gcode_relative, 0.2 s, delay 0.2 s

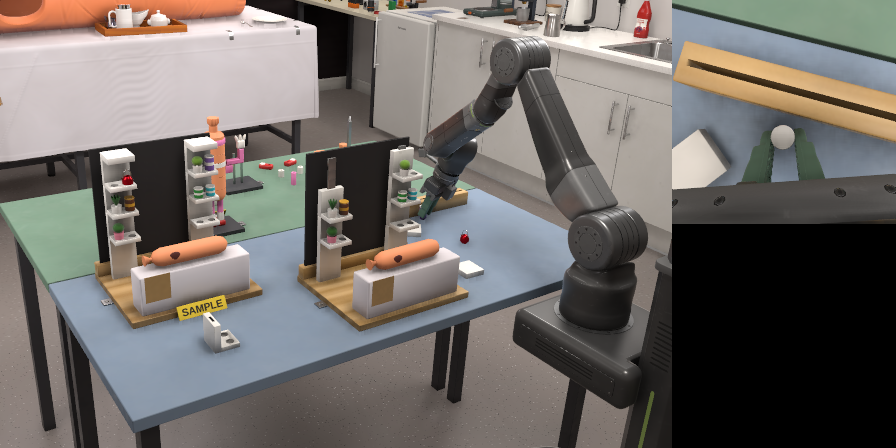R 684 -49 785, 36 13 -92, 33 -94 0, 20. Base. Camera -827 1280 1607, 76 -52 -40, -55 -83 3

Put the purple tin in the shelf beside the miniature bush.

G91 G1 X-6.9 Y4.5 Z22.0 A0.0 B0.0 C0.0 S16.0
